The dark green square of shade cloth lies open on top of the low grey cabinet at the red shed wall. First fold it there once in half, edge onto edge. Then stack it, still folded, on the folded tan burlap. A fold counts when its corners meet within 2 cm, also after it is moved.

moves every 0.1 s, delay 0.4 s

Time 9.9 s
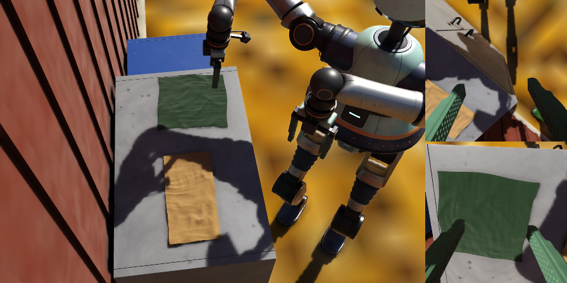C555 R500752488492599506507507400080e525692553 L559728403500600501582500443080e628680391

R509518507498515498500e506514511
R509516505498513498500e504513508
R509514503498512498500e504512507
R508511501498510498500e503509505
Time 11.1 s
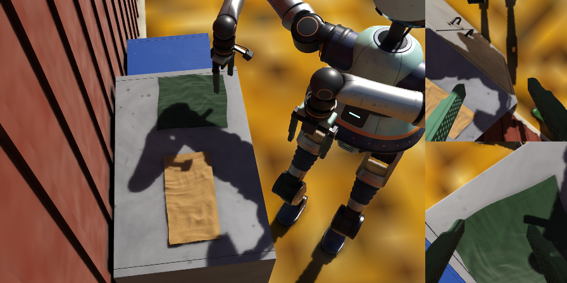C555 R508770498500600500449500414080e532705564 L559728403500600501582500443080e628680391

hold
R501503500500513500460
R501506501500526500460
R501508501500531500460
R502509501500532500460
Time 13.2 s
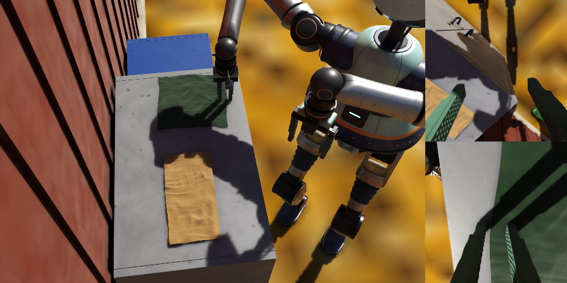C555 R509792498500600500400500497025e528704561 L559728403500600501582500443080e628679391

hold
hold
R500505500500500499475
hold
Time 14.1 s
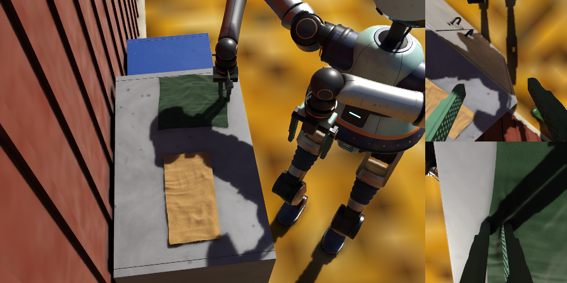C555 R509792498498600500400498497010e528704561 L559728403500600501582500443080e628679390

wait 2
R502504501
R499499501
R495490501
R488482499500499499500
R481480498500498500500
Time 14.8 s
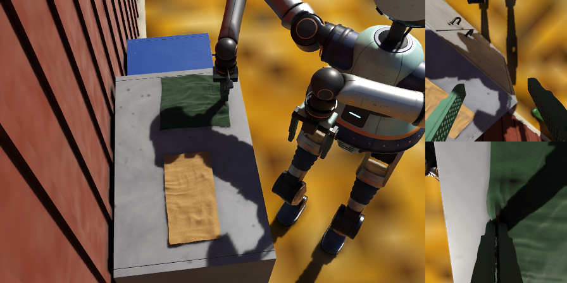C555 R509792498499600499400499497002e528704561 L559728403500600501582500443080e628679391

R474484498500498500500
R469488498500497500500
R465491498
R464495498
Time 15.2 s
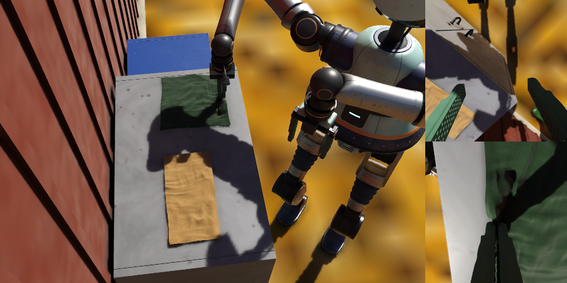C555 R505787498500600500400500496002e529704561 L559728403500600501582500443080e628679391

R464498498
R464499498
R464499497
R463499497
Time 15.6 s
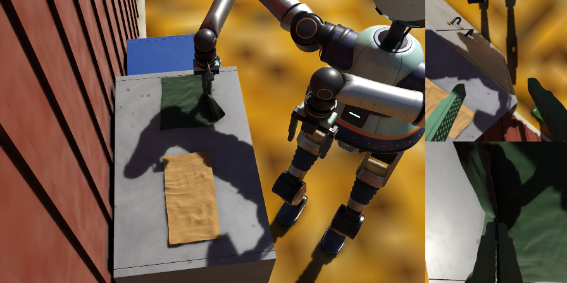C555 R492782497500600500400500493002e525706559 L559728404500600500582500443080e628679391

R466499498
R472499499
R481500499
hold
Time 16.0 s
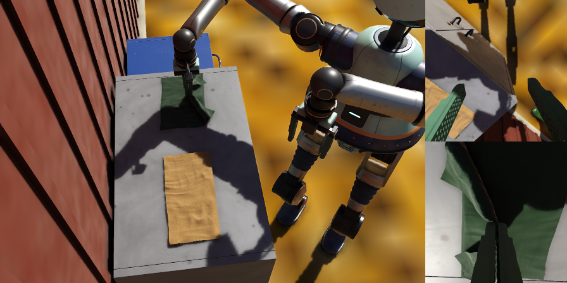C555 R476782496501600500400501493002e518711554 L559728404500600500582500443080e628679391

R498500500
R500500500
hold
hold
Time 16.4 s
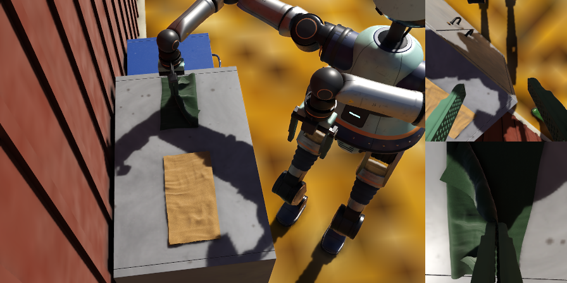C555 R466781495501600500400501493002e513716549 L559728403500600500582500443080e628679391

hold
R491506500
R482511501
R482514501
R486514500
R490513500
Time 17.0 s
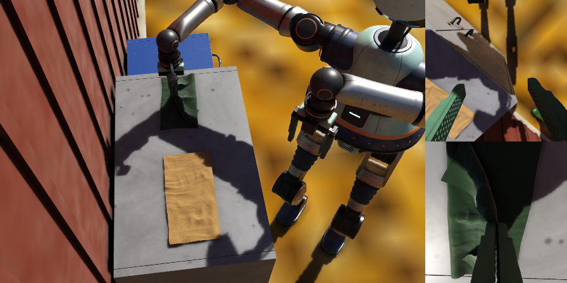C555 R465782495500600500400500493002e513717549 L559728403500600501582500443080e628679391

R492512500500499501524
R495508499
R498503499500500500500
hold
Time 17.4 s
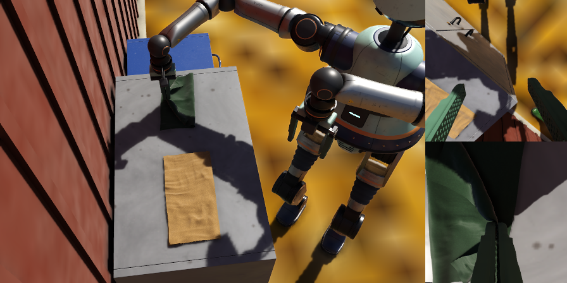C555 R459787495501600500400501493002e510720545 L559728404500600501582500443080e628679391

hold
hold
hold
hold
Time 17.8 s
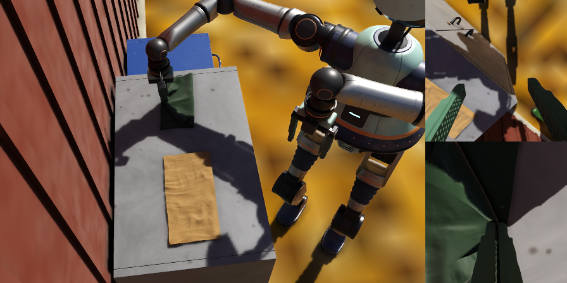C555 R457790495500600500400500493004e509722543 L559728403500600501582500443080e628679391

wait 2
R500498500
R499488500
R499477500
R499473500
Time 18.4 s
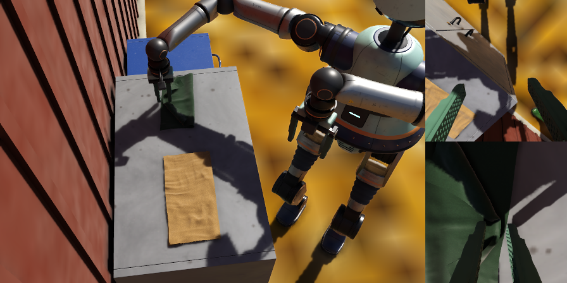C555 R456790495500600500400500493026e509722543 L559728403500600501582500443080e628679391

R498476500
R498486500
hold
hold
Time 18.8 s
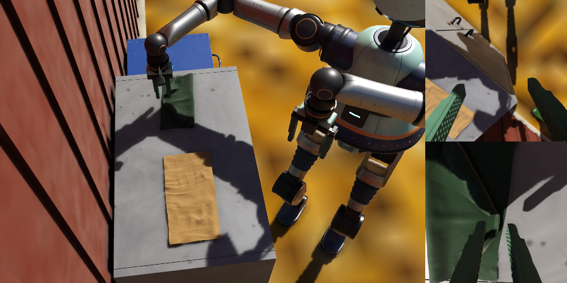C555 R456784495500600500400500493026e509721543 L559728403500600501582500443080e628679391

hold
R507501508500513500497
R513501517500526500500
R516502523500532500500e516484521
R516504523500534500500e517486520
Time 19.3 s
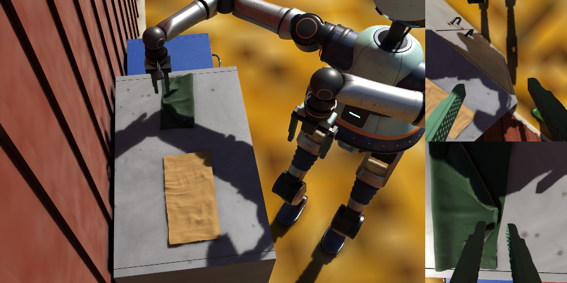C555 R456779495500600500400500493026e509721543 L559728404500600501582500443080e628679391

R516507523500534500500
R517510523500534500500
R515515520501529500500
R511519516500523500500
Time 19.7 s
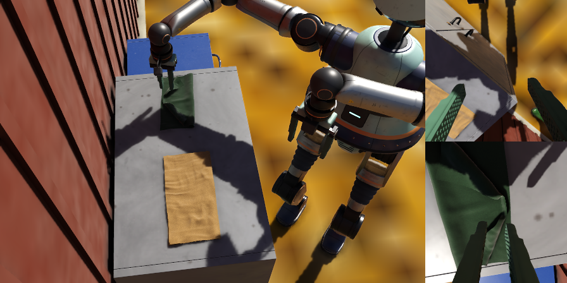C555 R460779501500600500403500524023e513716549 L559728403500600501582500443080e628680391

R506519509500514500500
R502517503
R500515500
R500513500
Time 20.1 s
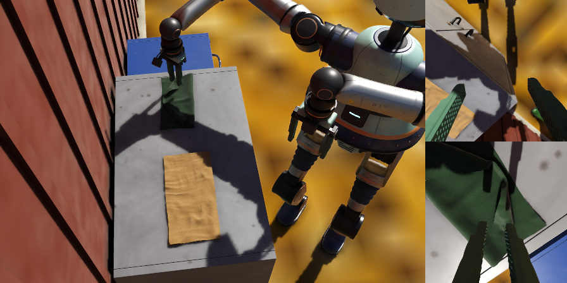C555 R466783510500600500422500563023e520710556 L559728404500600501582500443080e628679391

R500508500
hold
hold
R500504500500500499490
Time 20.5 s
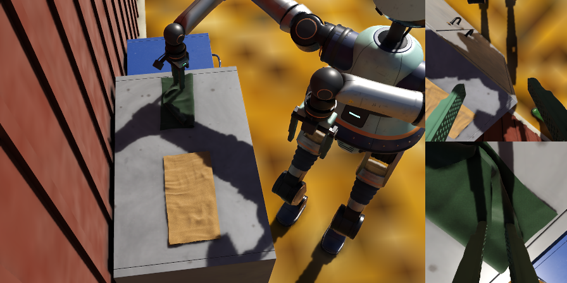C555 R468791513500600500434500575023e521709556 L559728404500600501582500443080e628679391

R500503500500500499490
R500503500500499499491
R501503499500499499493
R501502499
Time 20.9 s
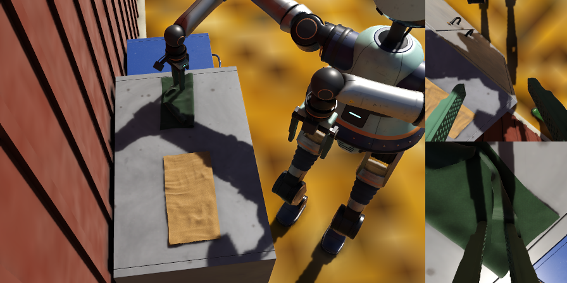C555 R468792513499600500434499575023e521709556 L559728403500600501582500443080e628679391

R500501500500499499500
R498494501499493499495
R495487502499487500500
R492485503500483500500
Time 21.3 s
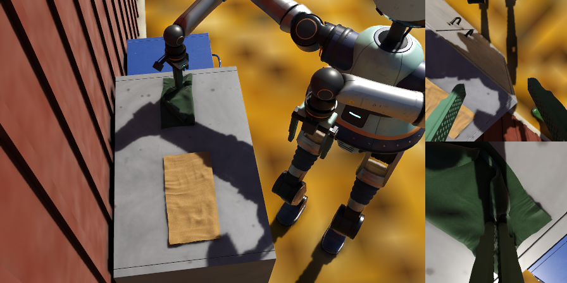C555 R468792513500600500434499575004e521710556 L559728403500600501582500443080e628680391

R492489503500482500500
R491493503500481500500
R491495504500481500500
R492497504500481500500
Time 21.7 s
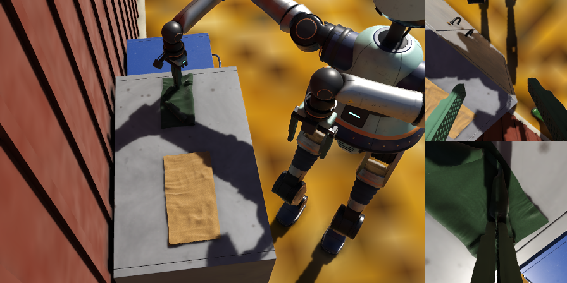C555 R467789514500600500425500566002e521709556 L559728403500600501582500443080e628680391

R492498504500481500500
R492499504500482500500
R491500504500482500500
R491501503500481500500
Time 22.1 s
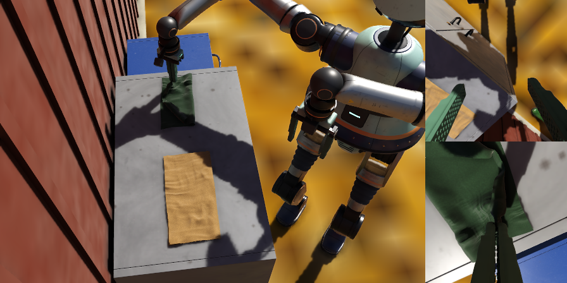C555 R463786516500600500409500542002e520710556 L559728403500600500582500443080e628679391

R492501503500482500500
R496501502500489500500
R499501501
hold
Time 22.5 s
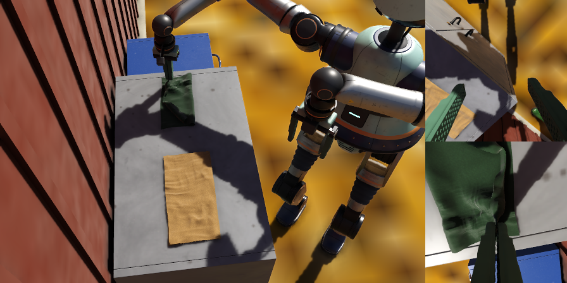C555 R459785517500600500401500516002e519711555 L559728404500600500582500443080e628679391

hold
R496504502500497500500
R493509503500495500500
R492511503500494500500
R493509503500494501524
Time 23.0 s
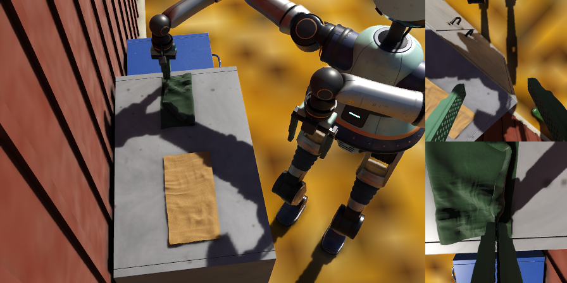C555 R458786518500600500400500502002e518712554 L559728403500600501582500443080e628679391

R495505502
R498502500500499500500
hold
hold
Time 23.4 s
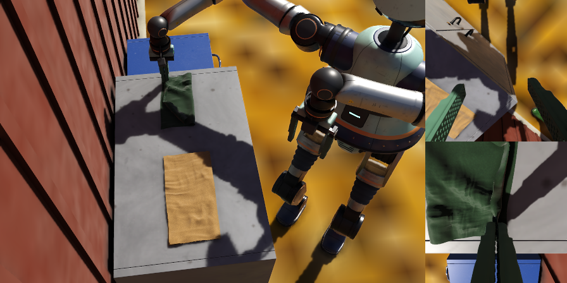C555 R456789519500600500400500496002e516714552 L559728403500600501582500443080e628679391

hold
hold
hold
R500497501
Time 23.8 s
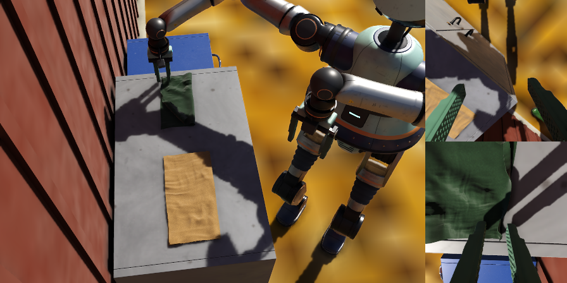C555 R454790519500600500400500493026e516714552 L559728403500600501582500443080e628679391

R499487501
R499477499500498500506e501502502
R502474491500492500500
R508476480500483500500
R515482471500473500500
R521489465500465500500
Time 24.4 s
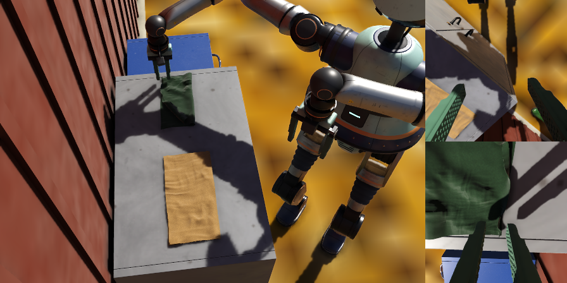C555 R454786519500600500400500493027e516714552 L559728403500600501582500443080e628679391

R524495463500462499500
R525497463500462499500
R526499463500462499500
R525499465499463500500
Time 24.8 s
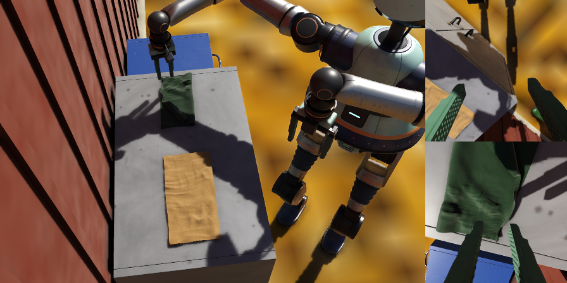C555 R459777510500600500407500463032e516714552 L559728403500600501582500443080e628680391

R520500471499470500500
R514500479500479499500
R508500488500489499500
hold
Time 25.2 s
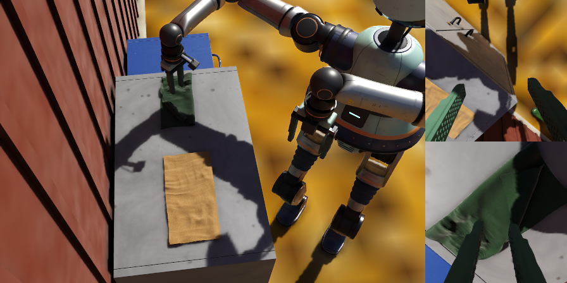C555 R470776494500600500442500419032e514716550 L559728403500600500582500443080e628680391

hold
R500500501500500500500
R500502500500500500491
R498512499500499500500
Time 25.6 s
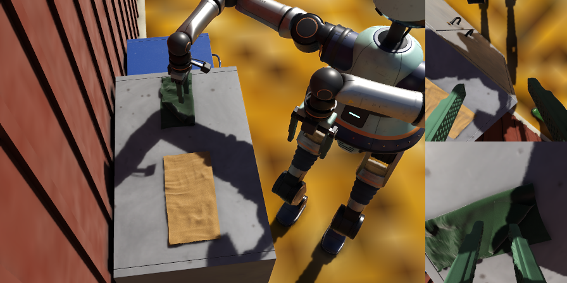C555 R475776486500600500466500406032e512718547 L559728403500600501582500443080e628680391

R496522499500498500500
R495525499500498500500
R497525499500498500500
R499521499
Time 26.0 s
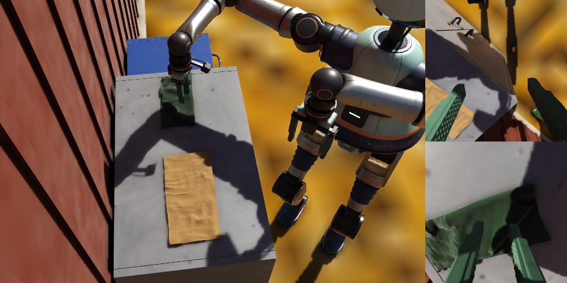C555 R475777486500600500466500406028e512718547 L559728403500600501582500443080e628680391

R500516500
R500513500
R500512501
R500508501
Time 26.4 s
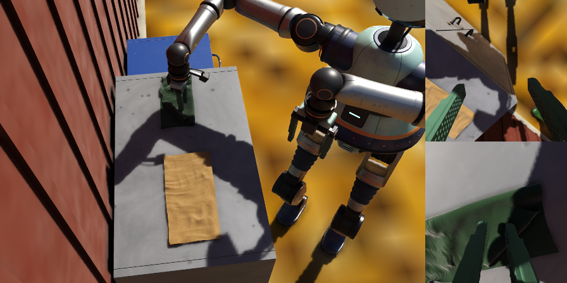C555 R473786486500600500468500405023e511719546 L559728403500600501582500443080e628680391

R500505501
hold
hold
R500504501501500499490
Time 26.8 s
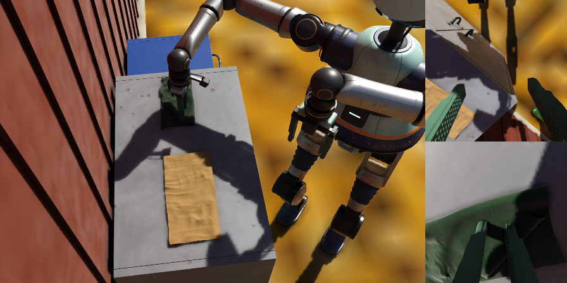C555 R473792486500600500469500405023e511720546 L559728403500600501582500443080e628680391

R500503501501500499490
R500503500501500500490
R500503501501500500493
R500502501500500500494
R500501501500501499500
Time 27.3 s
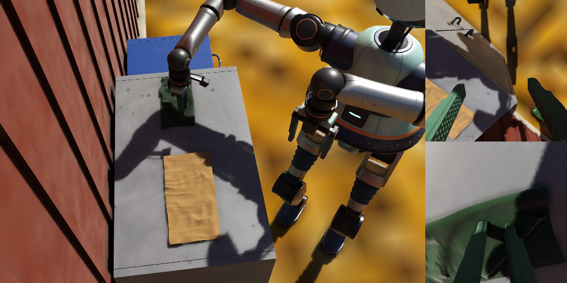C555 R473792486500600499469499405017e511720546 L559728403500600501582500443080e628680391

R498495498501506499500
R495487496501513500500
R493485494500517500495
R493488494500518500500
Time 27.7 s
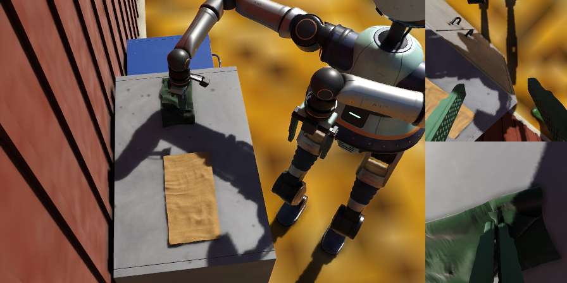C555 R473792486499600499469499405004e511720546 L559728403500600501582500443080e628680391

R493492493500518500500
R493493493500518500500
R493495494500518500500
R493496493500518500500
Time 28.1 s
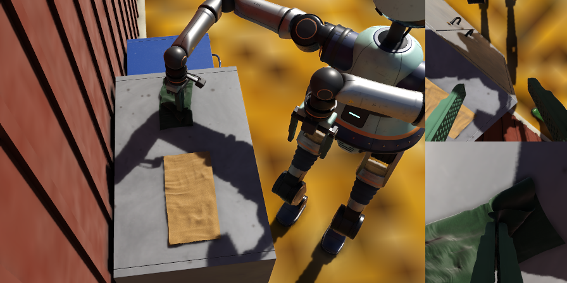C555 R471787484500600500451500413002e510721544 L559728403500600501582500443080e628680391

R492497493500518501500
R492499494501518501500
R493500494500518500500
R493500493500517500500
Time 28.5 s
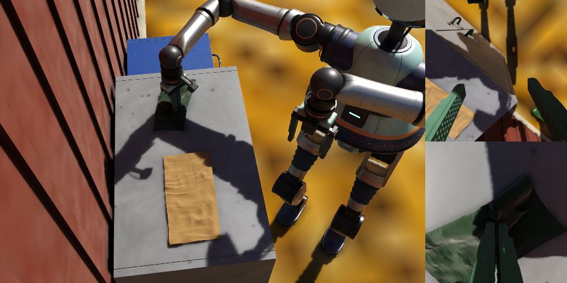C555 R468785481500600500429500429002e508723541 L559728404500600500582500443080e628680391

R493500494500517500500
R493501494500518500500
R493501494500518501500e496501492
R493501494500516501500e496500492
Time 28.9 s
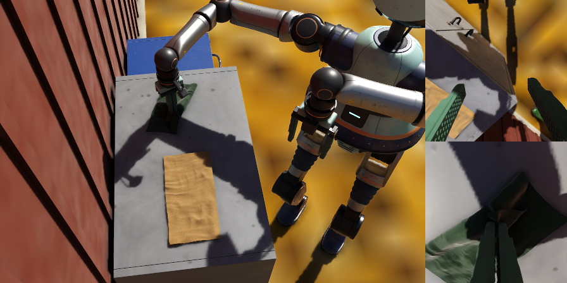C555 R465784478500600500413500451002e506726537 L559728403500600500582500443080e628680391

R495500496500510500500
R499501498500504500500
R500500500
R500500501
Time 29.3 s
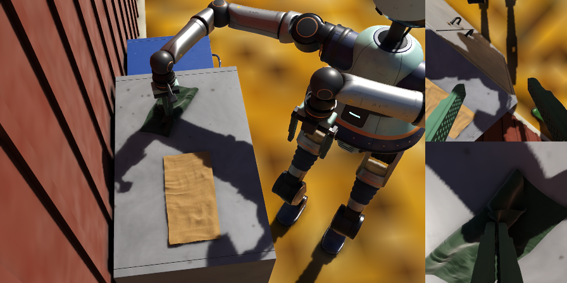C555 R462784476500600500403500475002e504727534 L559728404500600501582500443080e628679391

hold
hold
R500505500
R500510500
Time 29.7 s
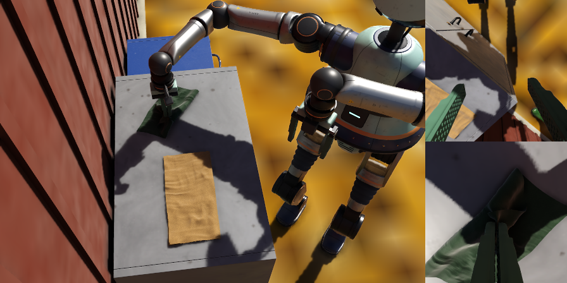C555 R461784475500600500402500481002e504728532 L559728403500600501582500443080e628680391

R500512500
R500511501500500500522
R500507500
hold
hold
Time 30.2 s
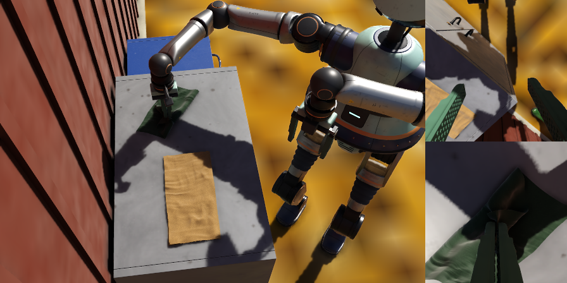C555 R461786475500600500402500481002e504728532 L559728403500600501582500443080e628680391

hold
hold
hold
hold
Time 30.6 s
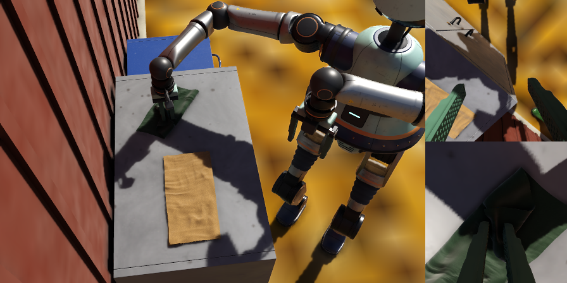C555 R461790475500600500402500481022e504728532 L559728404500600501582500443080e628680391

R500497500
R500495500
R500496500
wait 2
R498499504500496500500
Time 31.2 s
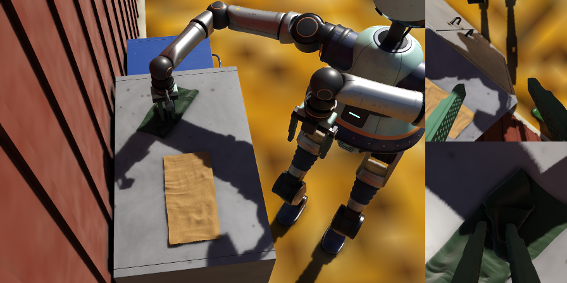C555 R461789475500600500402500481024e504728532 L559728403500600501582500443080e628680391

R497498507500493500476
R498498506500495500500
hold
hold
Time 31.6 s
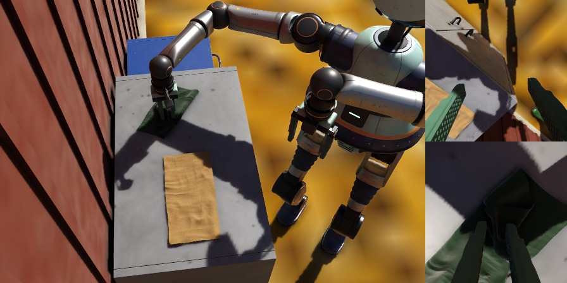C555 R461788475500600500402500480024e504728532 L559728403500600501582500443080e628680391

hold
hold
hold
hold
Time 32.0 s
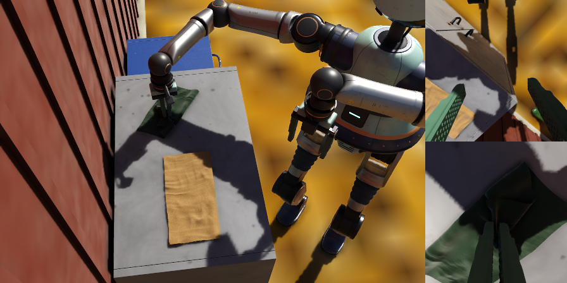C555 R460787477500600500403500475006e504728534 L559728404500600501582500443080e628680391

hold
R500499500
R499499499
R494496498500506500500
R489492497500512500500
R486490496500514500500
R488492496500512500500
R493495497500508500500
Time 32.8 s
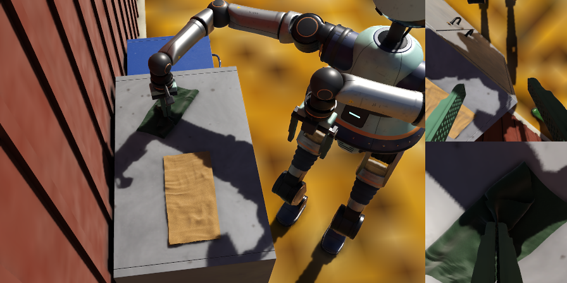C555 R460787477500600500403500475002e504728533 L559728403500600501582500443080e628680391

hold
hold
hold
R507501495500493500500
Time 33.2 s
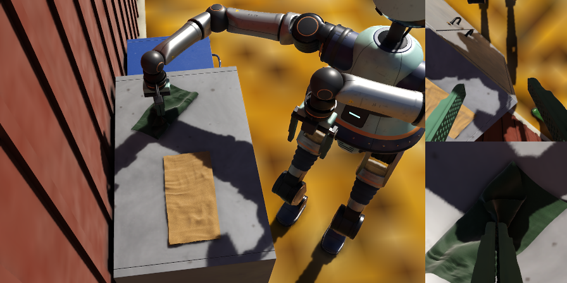C555 R455784476500600500400500492002e502729529 L559728403500600501582500443080e628680391

R515502490500486500500
R518503488500484500500
R517503489500484499500
R516504491500485499500
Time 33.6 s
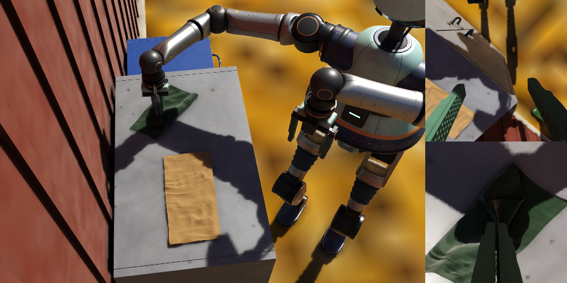C555 R455783475500600500400500495002e502729528 L559728403500600501582500443080e628680391

R516504493500485500500
R516504495500486500500
R514505496500487500524
R508504497500492500500
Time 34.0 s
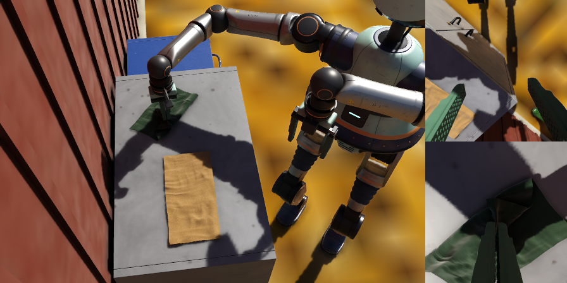C555 R461784471500600500404500473002e502729529 L559728403500600501582500443080e628680391

hold
R500499500
R500499500
hold
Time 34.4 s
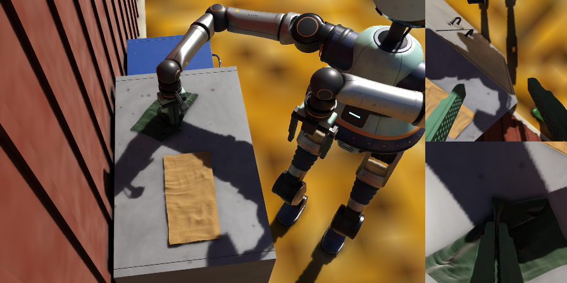C555 R468786468500600500411500454007e503729530 L559728404500600501582500443080e628680391

hold
hold
R502497492500493500500
R504495485500486500500
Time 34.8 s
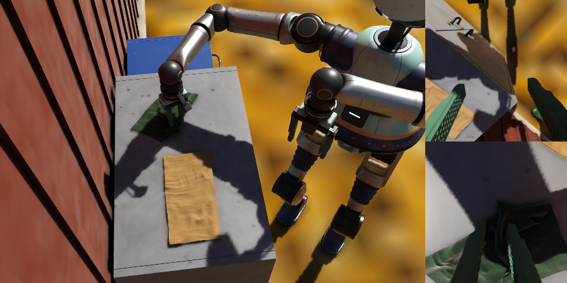C555 R469786468500600500412500452026e503729530 L559728403500600501582500443080e628680391

R504501484500484500500
R503509487500487500500
R502513493500492499500
R500513498
R500513500
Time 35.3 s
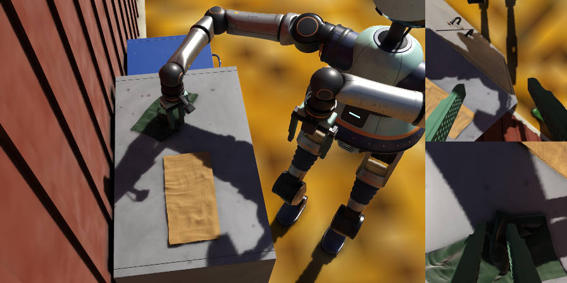C555 R469785465500600500418500443026e502730528 L559728404500600501582500443080e628680391

R500512500
R500508500
hold
hold
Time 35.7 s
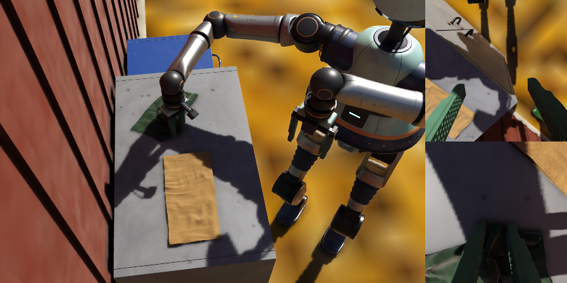C555 R470790461500600500426501433026e502732525 L559728403500600501582500443080e628680391

R500503501500500500475
R500501501
hold
R501500500
hold
